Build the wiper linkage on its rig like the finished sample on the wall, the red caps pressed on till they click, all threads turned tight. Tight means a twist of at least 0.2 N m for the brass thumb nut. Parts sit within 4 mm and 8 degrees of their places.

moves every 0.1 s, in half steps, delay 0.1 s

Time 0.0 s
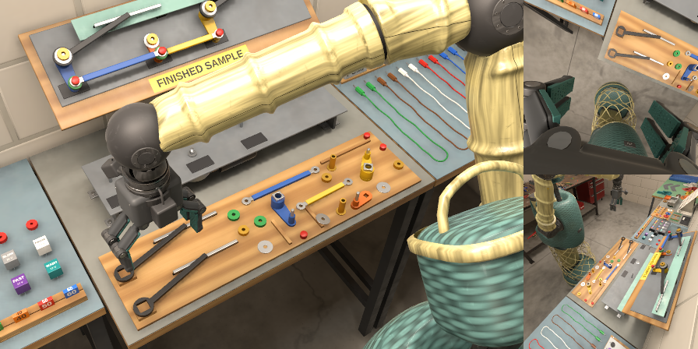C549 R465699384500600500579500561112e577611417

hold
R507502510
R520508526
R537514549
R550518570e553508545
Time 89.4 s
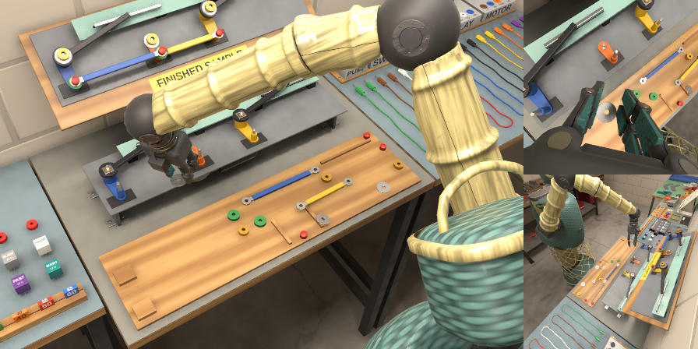C549 R461739461515593534593499463033e555624423

R394496536503500503500e426560511
R394498536e424566507
R395502535e424570505
R411510531e429568503
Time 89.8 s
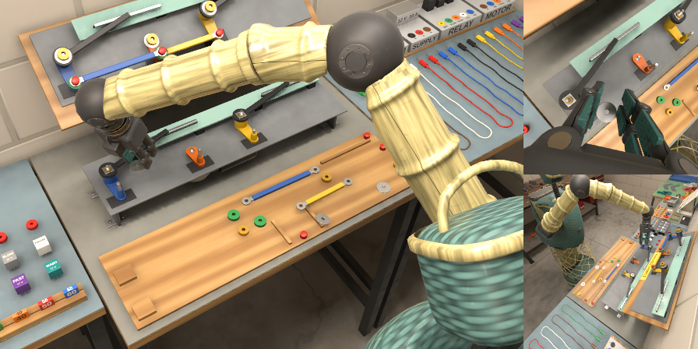C549 R438738469514593535593500463033e538637425

R428516525e442562502
R458518514
R485520506
R498516501
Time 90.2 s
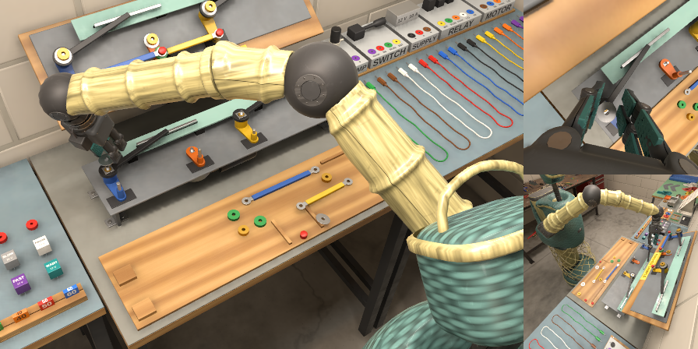C549 R422741474514593535593500463032e526650426

R500514500
R500510500
hold
hold
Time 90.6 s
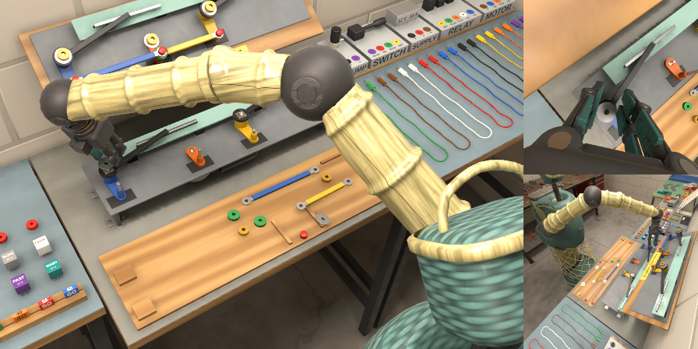C549 R422744475514592536593501463032e525651426

hold
hold
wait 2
R499502498
R501506497499498498500
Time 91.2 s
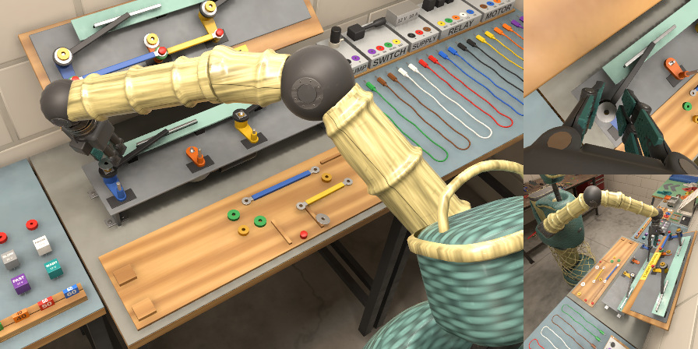C549 R422744474513592536593501463032e525651426

R502508499
R500508500497500499500
R500510500
R500510500500500500500
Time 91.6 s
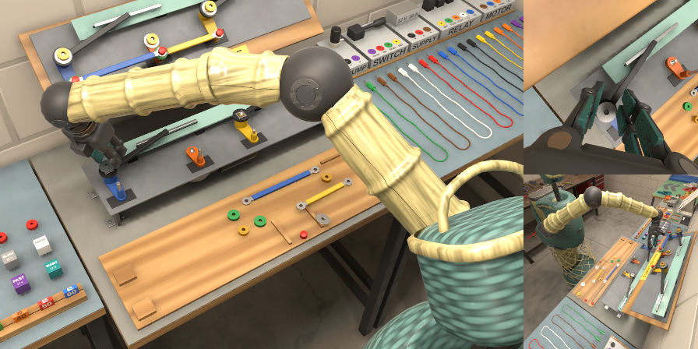C549 R422746474514593535593499464032e525652427

R500508500
R499506498
R502506499
hold
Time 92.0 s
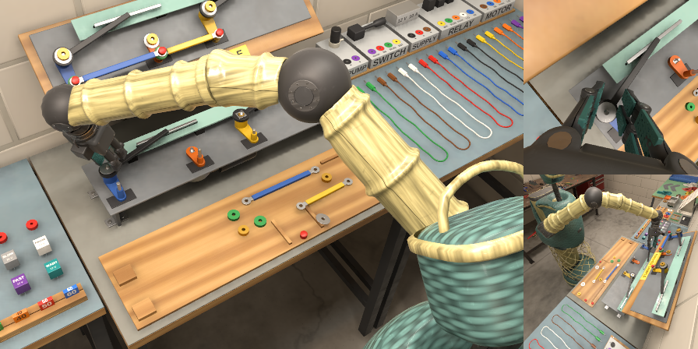C549 R422748474514593535593500464032e524653427

R500500500
hold
hold
R500500500500500500510
R500500500500500500509
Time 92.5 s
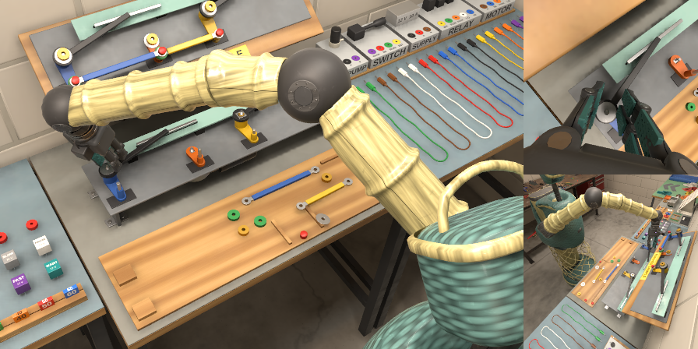C549 R422748474514593535593499464032e524653427

hold
hold
hold
hold
R504482498
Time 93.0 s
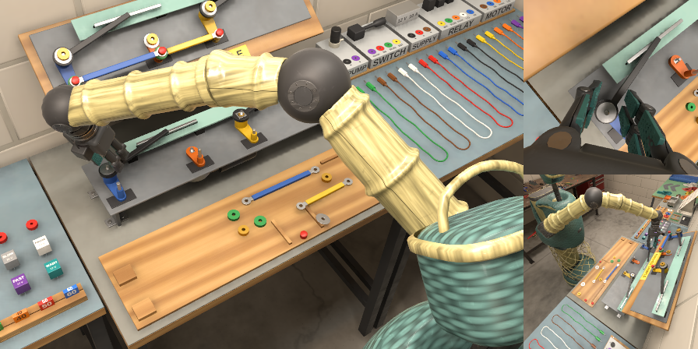C549 R422748474514593535593499464042e524653427

R509468496500500500497
R535468489499504503500e535462504
R563480479495508504500e557446510
R588488472492512506500e573434512
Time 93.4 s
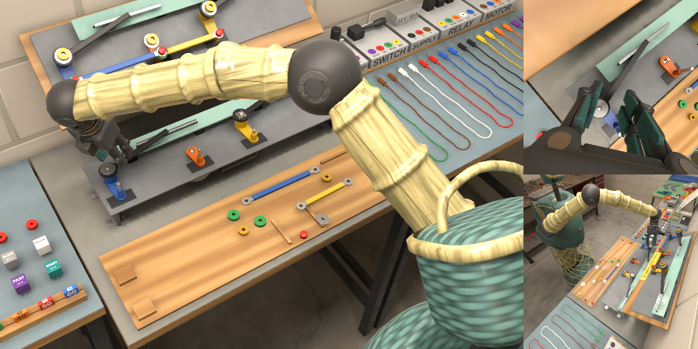C549 R427743473514593534592500462039e528649427

R601496466490516507500e583432514
R608502463488520507500e590436515
R609506465486522508500e590446515
R607510466484522509500e591452517
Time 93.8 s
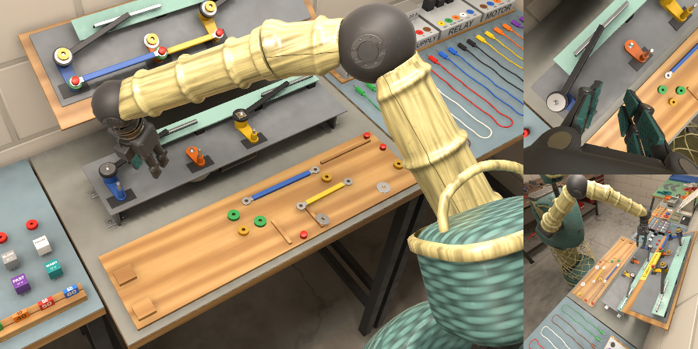C549 R449743465512596526587503451038e545634429

R606512464484524509500e591458519
R606518464484524509500e590464519
R605524465484524509500e588472520
R601532466484522509500
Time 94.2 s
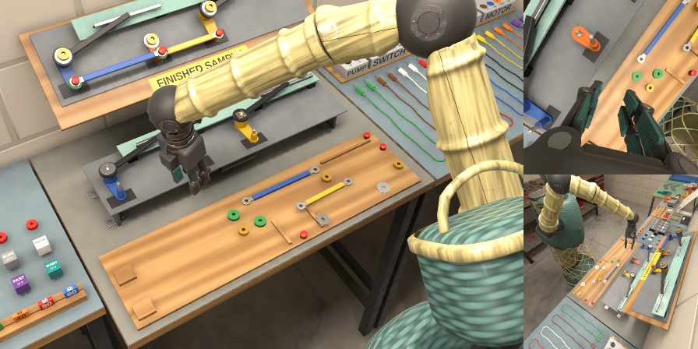C549 R471746457507599514577503437039e565624432

R594540470485522506500
R580546473487518506500
R566554477489514505500e541502523
R551560482491512504500e522510525
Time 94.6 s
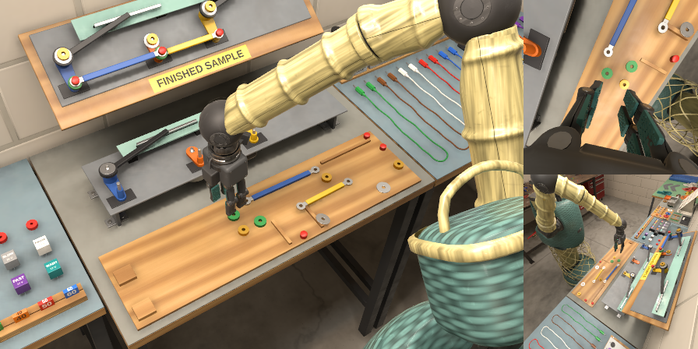C549 R490755451503600504567501426039e580620434

R536564488493510503500e501514522
R519558494496506502500e488516516
R507546497498504501500e481516513
R502528499
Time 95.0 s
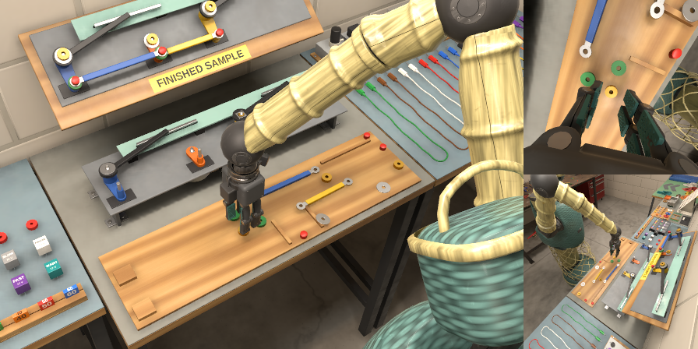C549 R497768449501600500562500422039e581623439

hold
hold
R499498498
hold
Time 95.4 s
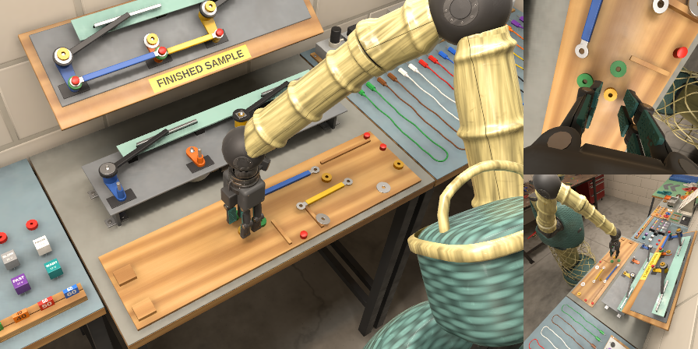C549 R497770449500600500562500421039e579624440

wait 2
R500514500
R500528500
R500532500
R500524500
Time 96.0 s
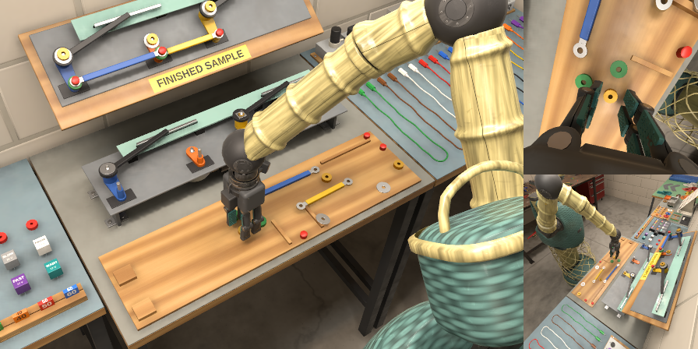C549 R497773449500600500562500421038e577625440

R500512500
R500504500
hold
R501500497500500500462
